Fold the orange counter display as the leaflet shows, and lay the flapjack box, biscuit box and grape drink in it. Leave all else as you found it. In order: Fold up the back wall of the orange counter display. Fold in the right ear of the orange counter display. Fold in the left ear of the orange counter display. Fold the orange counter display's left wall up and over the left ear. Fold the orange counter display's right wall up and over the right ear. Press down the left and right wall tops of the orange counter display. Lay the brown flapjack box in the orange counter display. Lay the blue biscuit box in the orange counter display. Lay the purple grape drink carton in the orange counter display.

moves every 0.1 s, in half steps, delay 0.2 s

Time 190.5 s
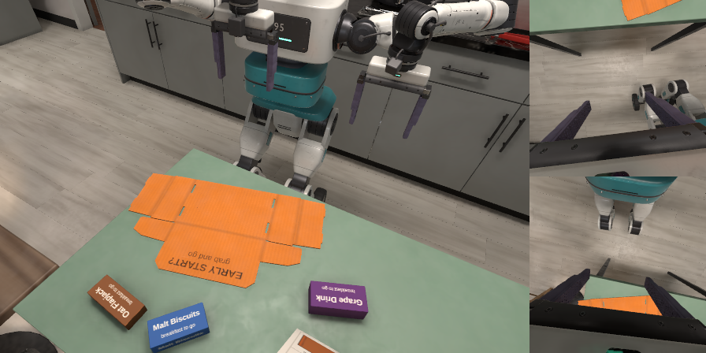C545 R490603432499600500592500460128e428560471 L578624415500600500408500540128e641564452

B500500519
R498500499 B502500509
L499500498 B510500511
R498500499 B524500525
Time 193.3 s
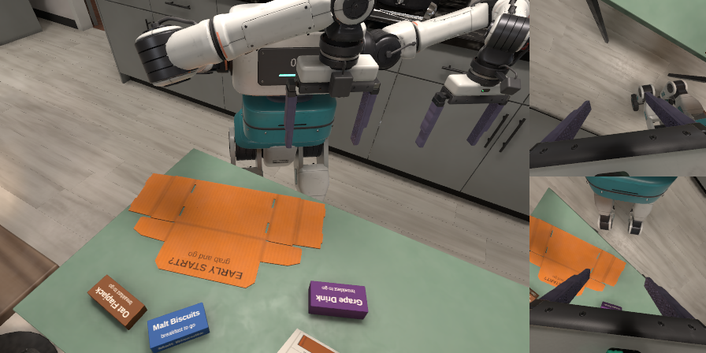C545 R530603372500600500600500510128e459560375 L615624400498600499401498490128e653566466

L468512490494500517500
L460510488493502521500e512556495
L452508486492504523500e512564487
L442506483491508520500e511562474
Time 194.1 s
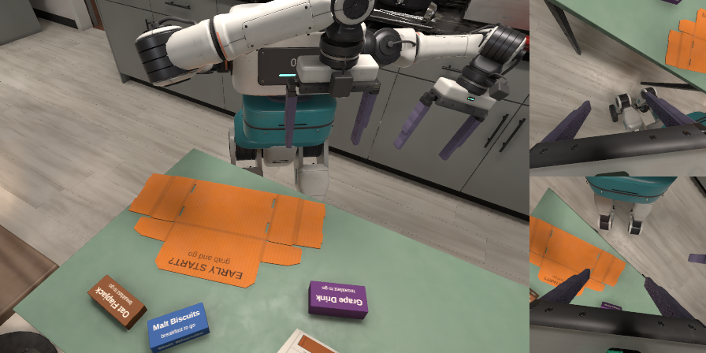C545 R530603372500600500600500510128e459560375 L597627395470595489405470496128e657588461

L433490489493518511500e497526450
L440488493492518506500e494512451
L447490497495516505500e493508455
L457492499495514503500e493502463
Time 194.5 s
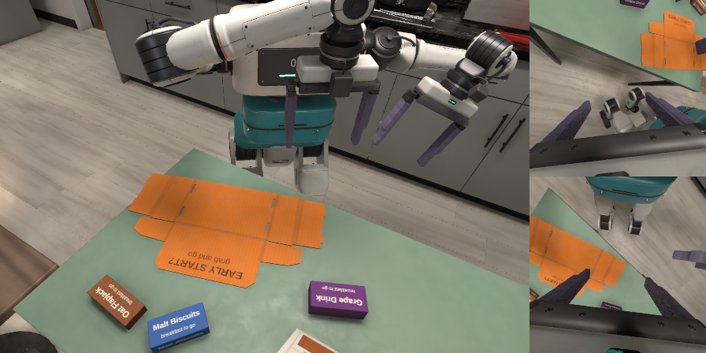C545 R530603372500600500599500510128e459560375 L582626392459591489409460510128e656596448

L467494500495510503500e491498471
L479494501498506501500e496500483
L489498501499504502500e495498488
hold
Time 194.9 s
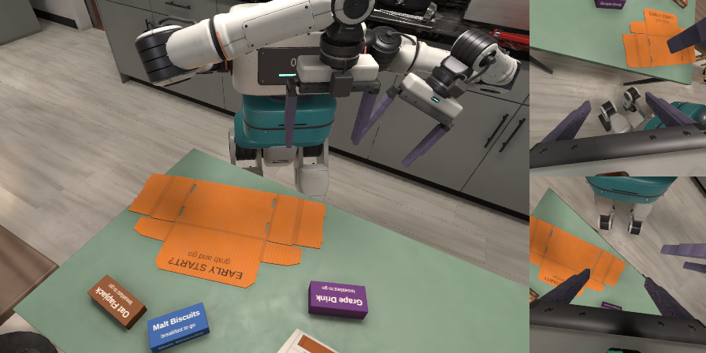C545 R530603372500600500599500510128e459560375 L572624391456589490411459522128e655597439

hold
R476514481500520500460e470490505 L467508493500500500460
R450532460500540500460e439480511 L429518486500500500460
R432544445501552498460e424488513 L400524480500500500460
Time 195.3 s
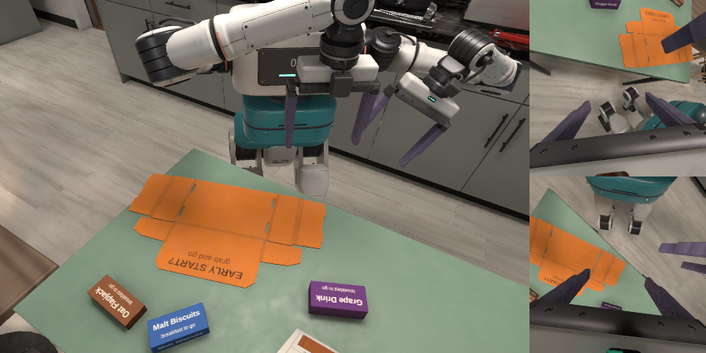C545 R530603372500600500599500510128e459560375 L570624391455589491412458523128e654597438

R424548441500562500500e428508508 L388526479
R420550436500566500460e431524505 L382528478498500501460
R420552434500566500460e434528506 L382528476498500501460
R418554435500564500460e440526509 L382528476499500502460
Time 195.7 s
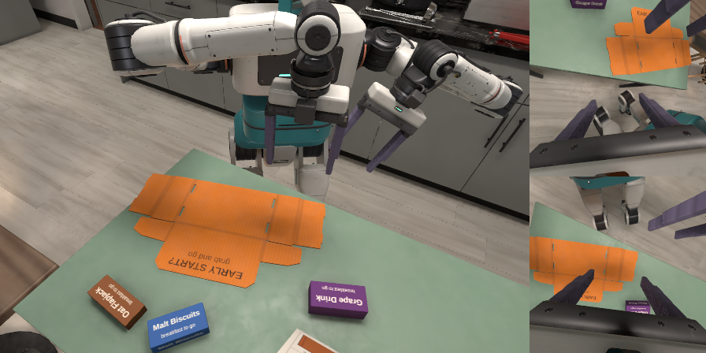C545 R516612362500600500596500471098e444558377 L550629388456589491412459523088e643602416

R420554436500564500460 L380528477499500502460
R420552436499566502461 L380530477498500501465
R419552438499566502500 L380530475
R419550438498564499500 L382528476
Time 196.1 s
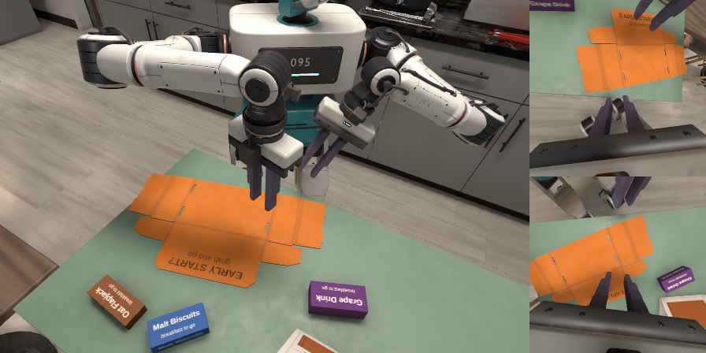C545 R498624347500600500569500428019e431565379 L523635383456589491412459524015e621606395

R420550436498564499500 L384526476
R420552434499566502500 L398524480
R421552436499564502500 L420520483
R430546445498556499500 L457510489
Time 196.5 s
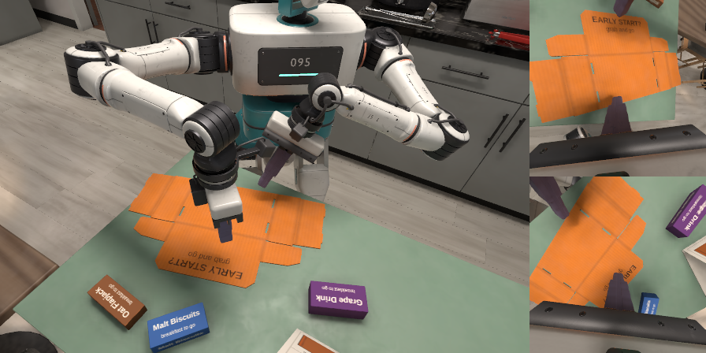C545 R480635333500600500525500403000e422571381 L497642378456589491412459524000e597608385

R445534457498544499500 L489504495
R471518476498524501500
R492506492
hold
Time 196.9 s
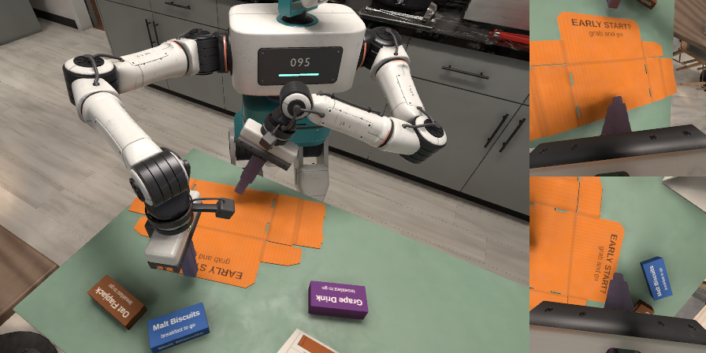C545 R464645321501600501482501402000e420577381 L486645376456589490412459524000e587608383

R500500500500500500500
hold
hold
hold
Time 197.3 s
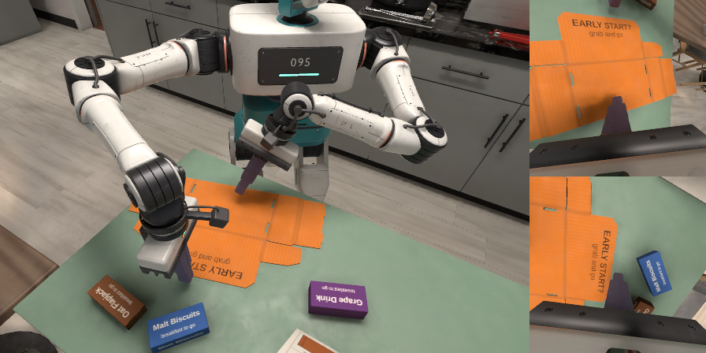C545 R463646319500600500479500402000e420577381 L486645376455589490412458524000e588608383

hold
R504520501 L500522500501498498500
R504540501 L501544498
R501538502 L501540498502500501500
R501522504 L500524500
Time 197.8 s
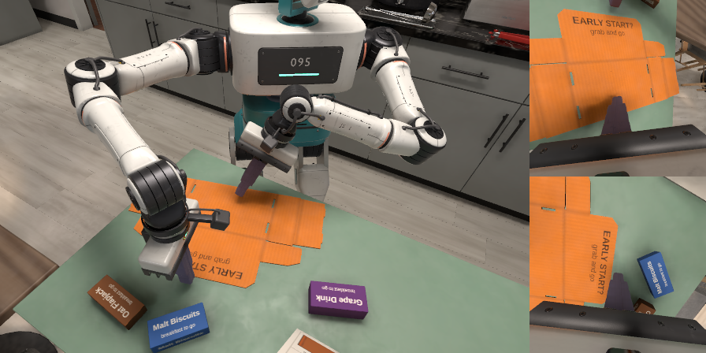C545 R464649320500600500479500402000e420578381 L486648376456589490412459523000e588609383

R502508509 L500512500
R503504513
R503504513
R502502509
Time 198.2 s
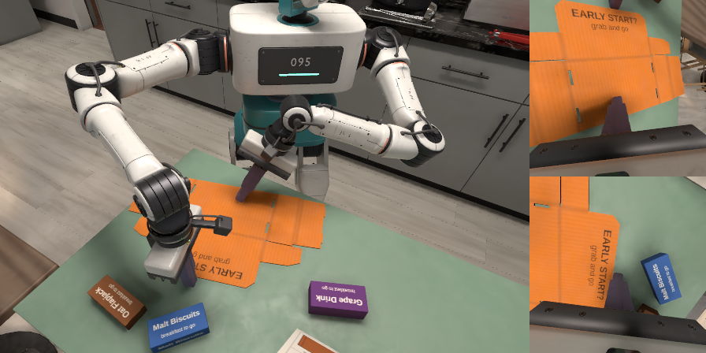C545 R464653321500600500479500402000e419580381 L486652376455589491412458523000e588612384

R502496509
R502484509
R504466509
R505454514
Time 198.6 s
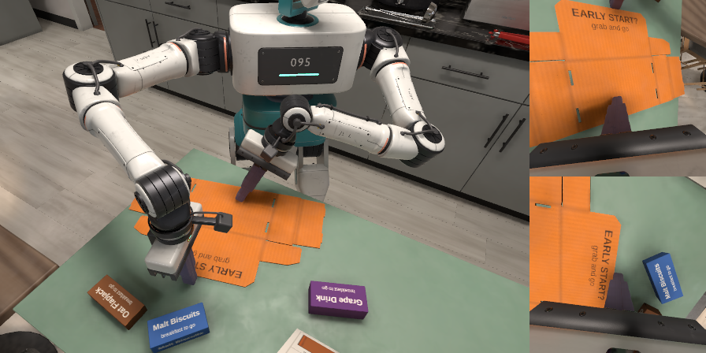C545 R464652322500600499478499402000e418580382 L486652376455589491412458523000e588612384

R507444520
R508444525
R505482505
R499528481
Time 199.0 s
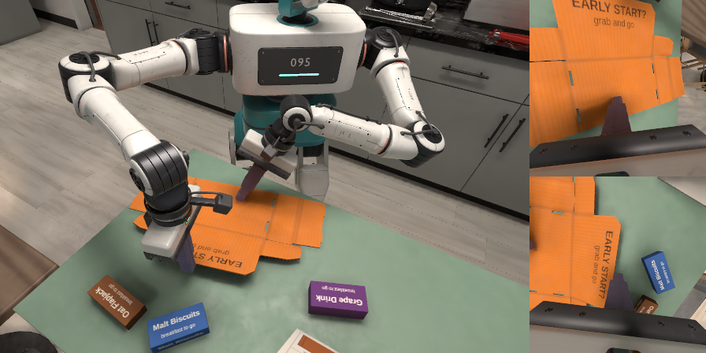C545 R464642324500600499478499402000e417576383 L486651376455589491412458523000e588612384

R496560474
R496568483
R498544493
hold
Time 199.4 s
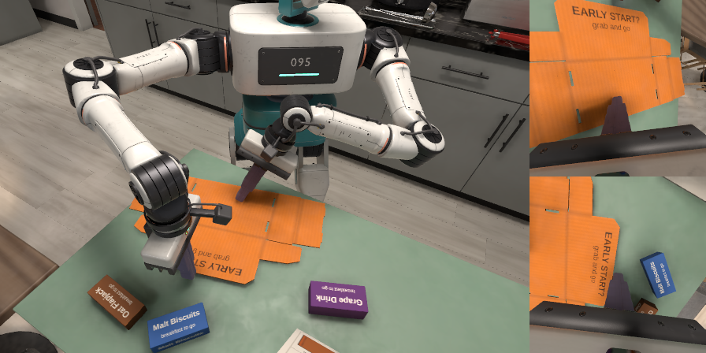C545 R464649321500600500479500402000e419578381 L486652376455589491412458523000e588612385

hold
hold
R500502508
R500502516500502500500
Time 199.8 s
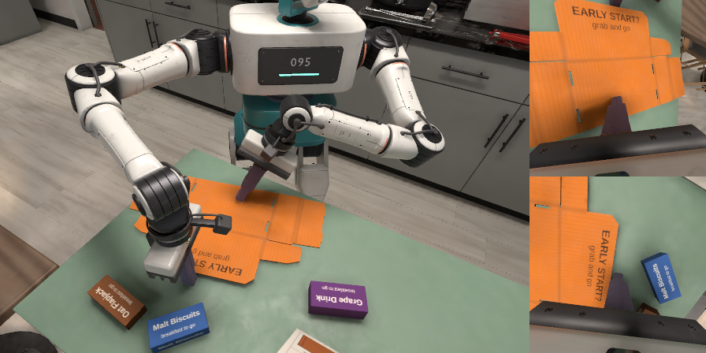C545 R464652321500600500479500402000e419580381 L486652376455589491412458523000e588612385

R500490515
R501476511
R503464513
R504458516
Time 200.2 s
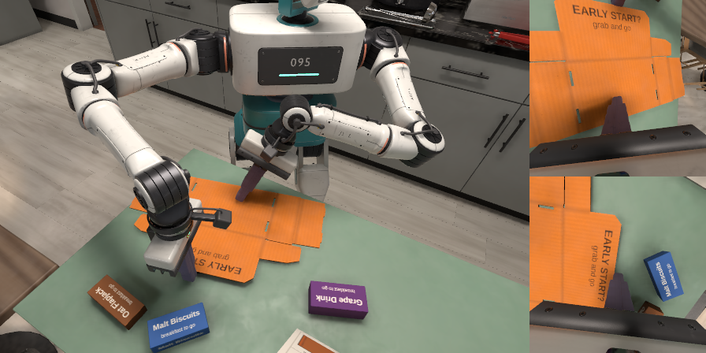C545 R464651323500600499478499403000e417580382 L486652376455589491412458523000e588612384

R508448525e496470509
R509438535
R512438549
R514444557
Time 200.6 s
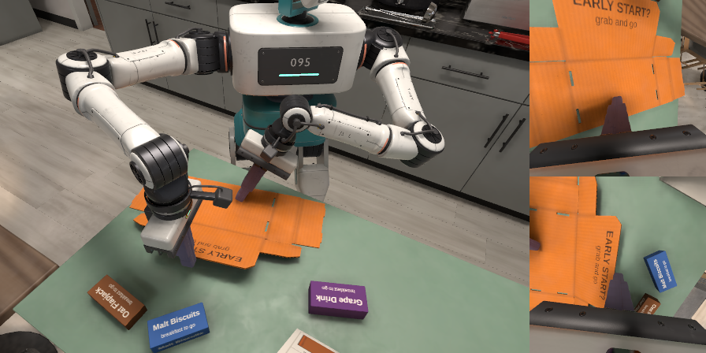C545 R464640326500600499477499403000e416575384 L486652376455589491412458523000e588612384

R516456564
R515468570
R510484579
R501500585
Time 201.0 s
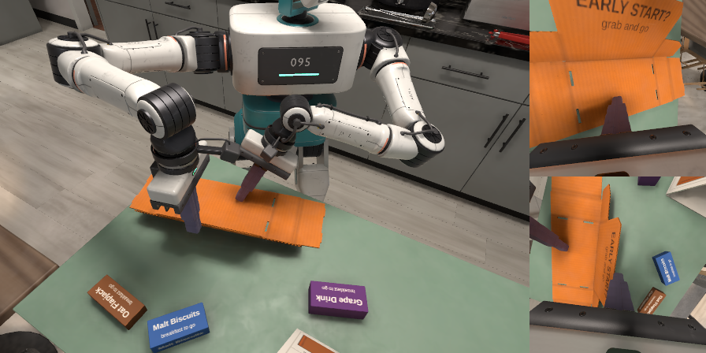C545 R467628338500600498477498403000e412570388 L486652376455589491412458523000e588612384

R486510585
R475516582
R468524576e454514550
R465528570
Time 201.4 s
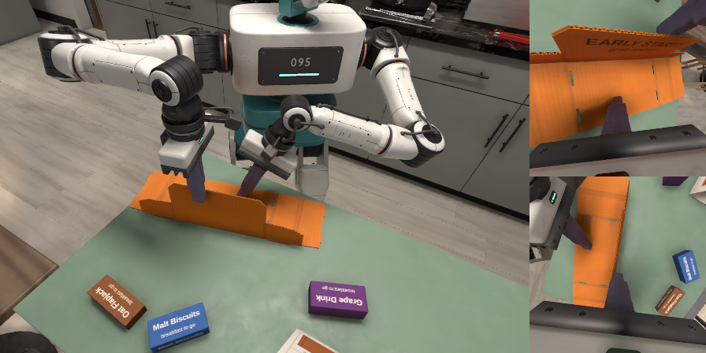C545 R466628356500600499478499403000e404570395 L486651376455589491412458523000e588613385

R469530556
R476530543
R487520526
R491506504
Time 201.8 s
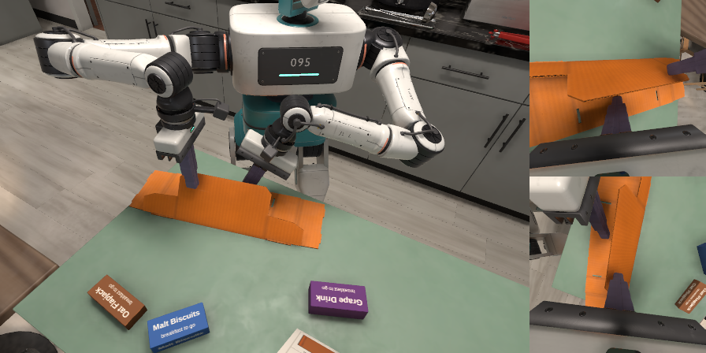C545 R460634370500600499478499403000e395575406 L486651376455589491412458523000e588613385

R474488466
R452476432
R436480419
R427492423
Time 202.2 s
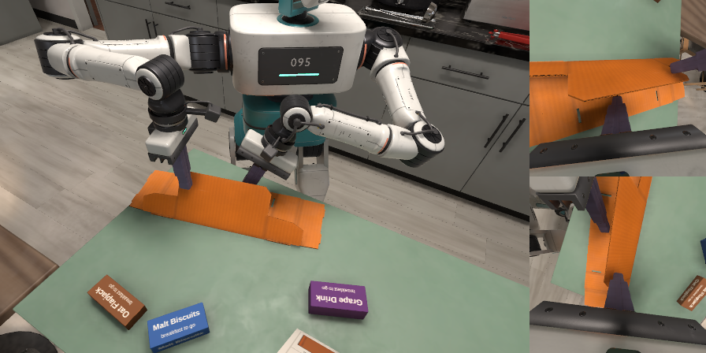C545 R455633367500600500478500403000e393577409 L486651376455589491412458523000e588613384

R423510429
R427522438e497504503
R451520458
R478512480
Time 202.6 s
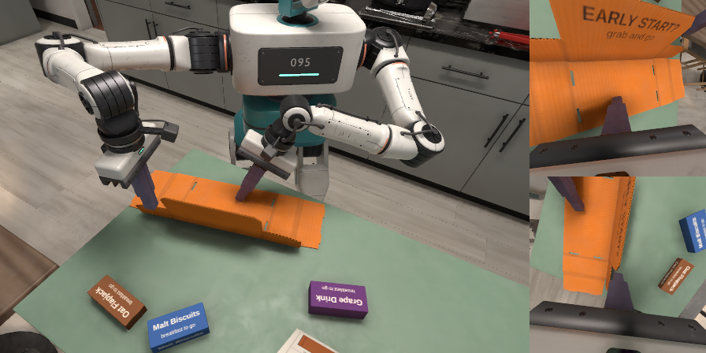C545 R439633352501600501478501403000e392578409 L486651376455589491412458523000e588613384

R494506490
hold
hold
hold
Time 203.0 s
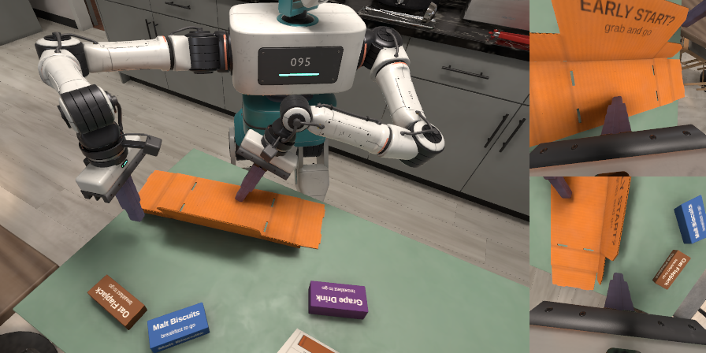C545 R434636348500600500478500403000e392578409 L486651376455589491412458523000e588612385

R497528503499502502540
R494552509499502502540
R495554513500502500540
R497542518498502499540
R502528525498502499540
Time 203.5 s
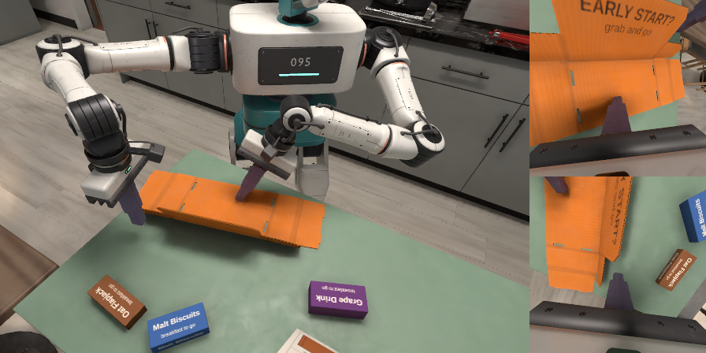C545 R434641349499600500477500403000e391580410 L486652376455589491412458523000e588612385

R508516531500502500540
R514508533502500501540
R519504530502500501526
R528502520501500498500
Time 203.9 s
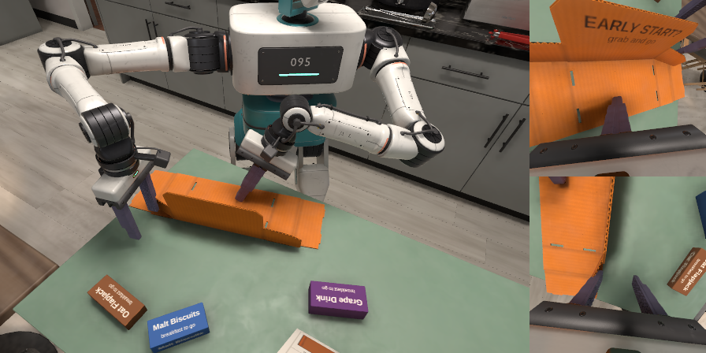C545 R434648354499600499475499403079e389583414 L486651376455589491412458523000e588612385

R539502508
R552502499
R560502491
R564502486e531480450
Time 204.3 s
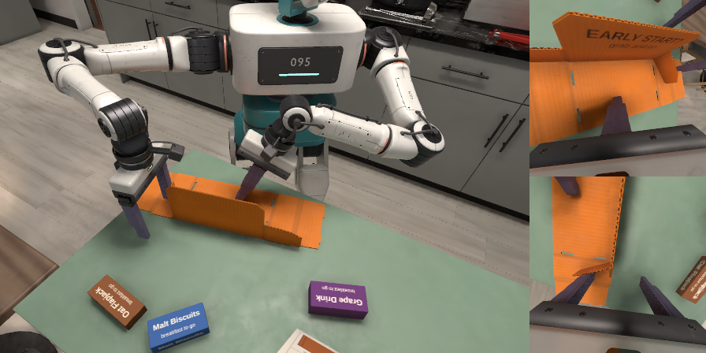C545 R440648358500600499476499403105e389583414 L486651376455589491412458523000e588612385

R562500485500500500500
R547500496
R527502507501500498460
R513500514501500498460
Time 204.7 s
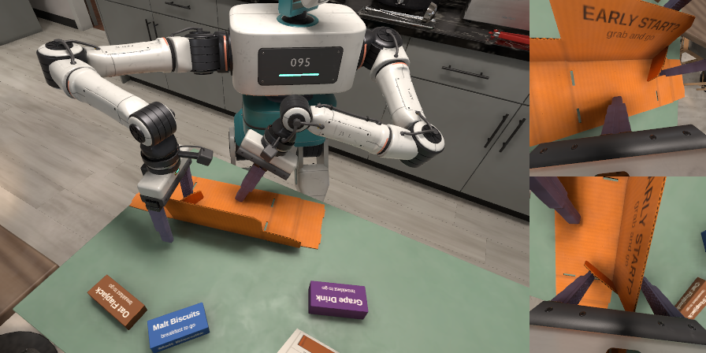C545 R454648356499600500476499403105e396579403 L486652376455589491412458523000e588613384

R507500514500500500460
hold
hold
R500502500500500500490
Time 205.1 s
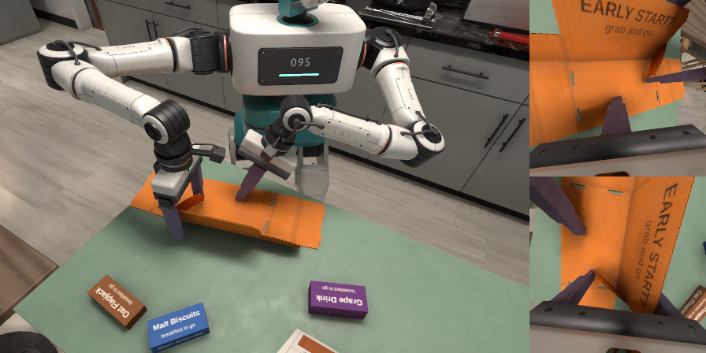C545 R458649359499600500476500403105e397579402 L486651376455589491412458523000e588613384

R500502500500500500460
R500500500500500500490
R498500499500500500490
R498500499500500500490
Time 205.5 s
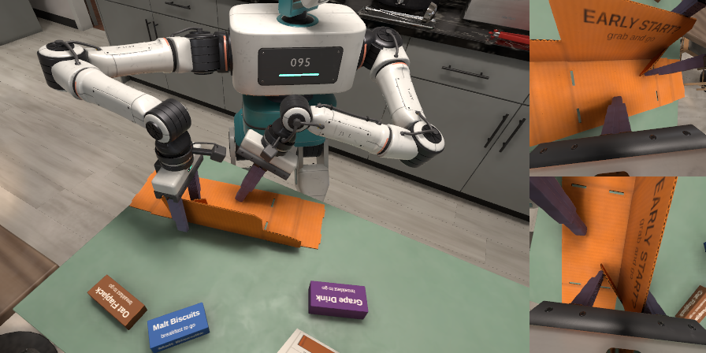C545 R458649359499600500476499403065e397579402 L486651376455589491412458523000e588613384

R500502500500500500460
R501502498500500500490
R501500498500500500490
R500500500500500500490
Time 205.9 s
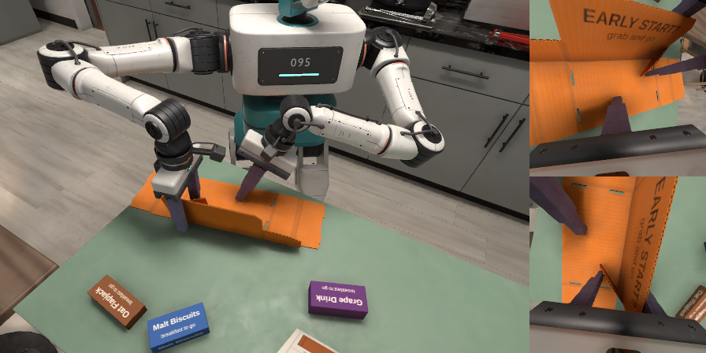C545 R458649359499600500476500403067e397579402 L486651376455589491412458523000e588613384

R500500500500500500490
R500502500500500500475
hold
hold
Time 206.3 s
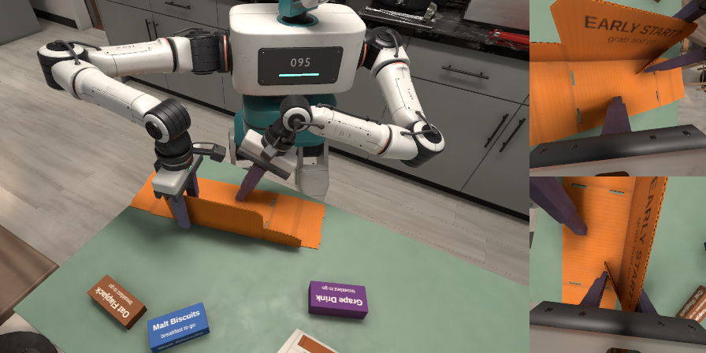C545 R458648359499600500476500403057e397579402 L486652376455589491412458523000e588613384

hold
R500500500500500500497
hold
R500496500
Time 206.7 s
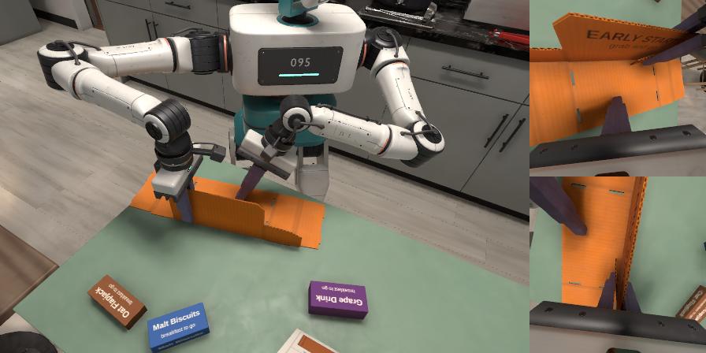C545 R458649359499600500476500403012e397579402 L486652376455589491412458523000e588613384

R500472500
R501444498
R500440494
R499452489498500499504
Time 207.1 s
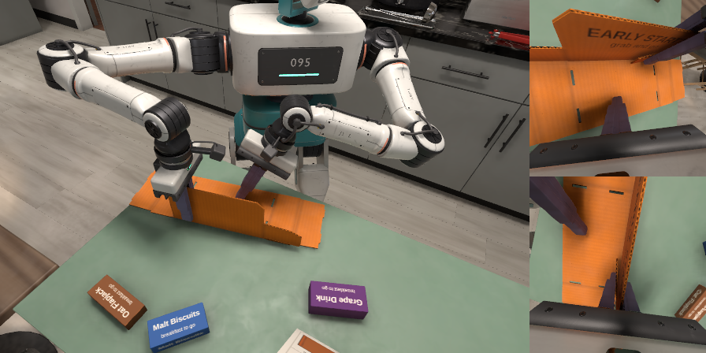C545 R458646359499600500476500403010e397579402 L486651376455589491412458523000e588612384

R498472491
R498486493
hold
hold
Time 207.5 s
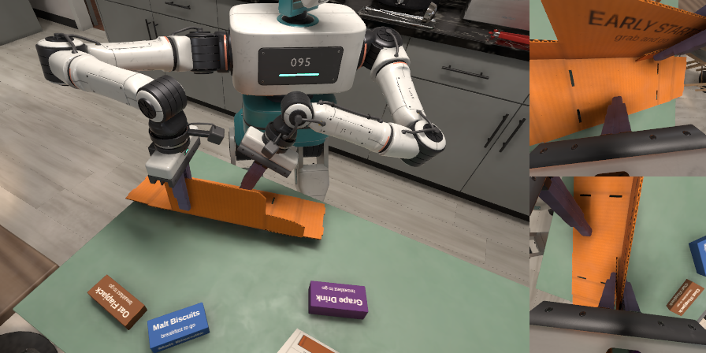C545 R458637358499600500476500403010e398576402 L486650376454588490413457524000e589612384

R500500500500502500497
hold
hold
R499502502500500500507
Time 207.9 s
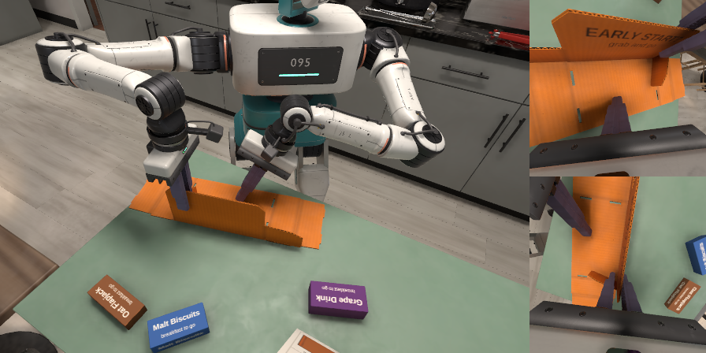C545 R458636358499600499475499403014e398576402 L486651375455589491412458523000e588613384

hold
R500502500
hold
R500502500500500500489 L505504497
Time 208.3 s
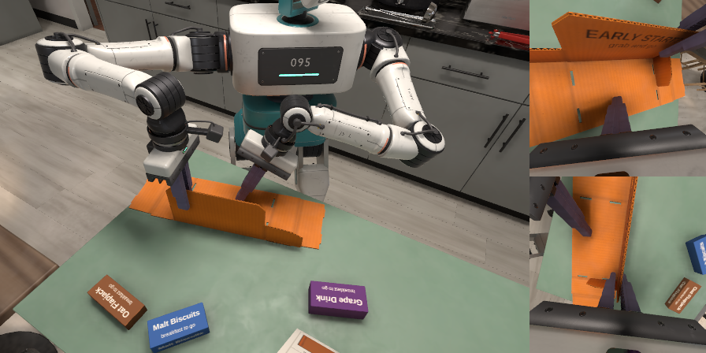C545 R458636358499600499475499403011e398576402 L486652375455589491412458523000e588612384

L524472479505502497500
L547440454509504496500
L557432438511506497500
L564444430511504497500
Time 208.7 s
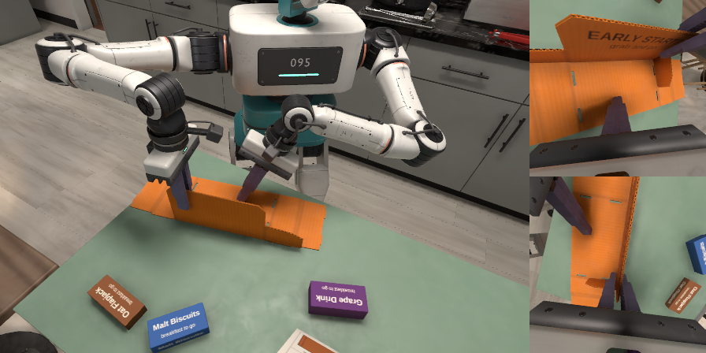C545 R458636358499600499475499403011e397576402 L488649374456589492412459523000e590611384

L566460422511502499500
L567474416511502499500
L559490410509502498500
L547506407509502498500e482472491
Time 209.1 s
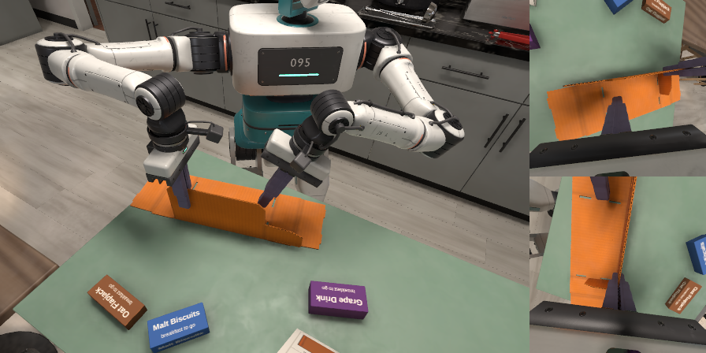C545 R458636358499600500475499403002e398576402 L502637358457590501412458522000e595604383

L532534426507502498500
L520558456503502497500
L515562504501500498500
L513546545
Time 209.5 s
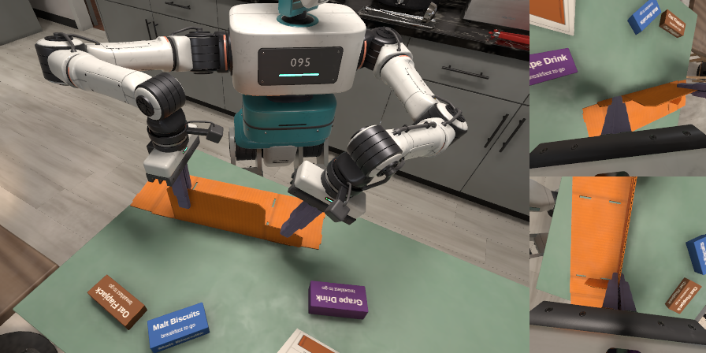C545 R458636358499600500475499403002e398576402 L513638339458590510412457521000e593599382

L505524567
R500500500500500500500 L491508576
L467502572
L447502561502500499500
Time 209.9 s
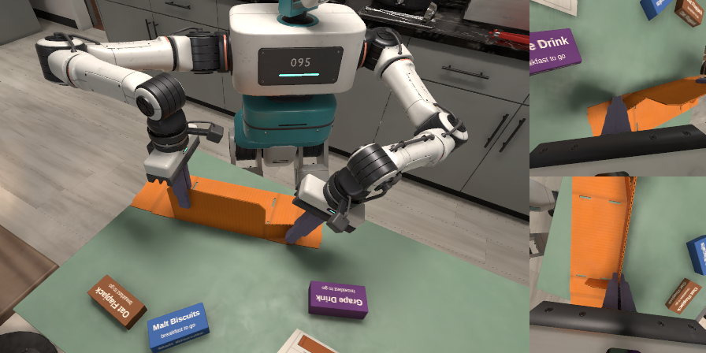C545 R458636358499600500476500403002e398576402 L515648346459591509412458521000e600607385

R499500498 L431502542
L425500518
L431500495
L441500481
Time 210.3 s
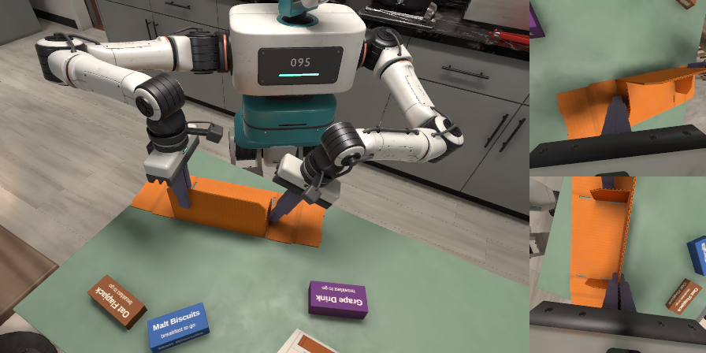C545 R458636358500600500476500403002e398576402 L505648359459591509411458520000e596609385

L457500474
L474500475
L488500484e488488497
L500496500
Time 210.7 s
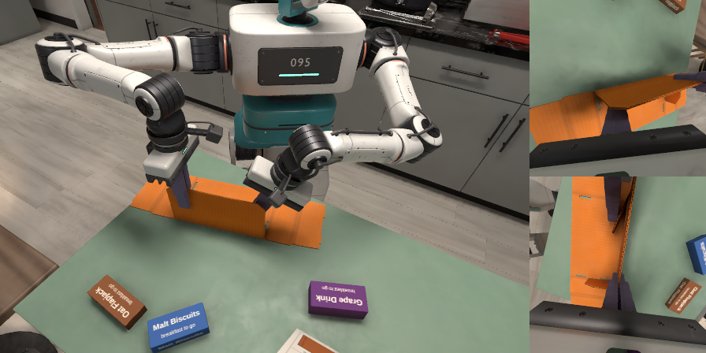C545 R458636358499600500475500403002e398576402 L492648356460591511412458521000e583607383

L525476531
L553456557498500499500
L577450547499500496500
L590456521500500492500
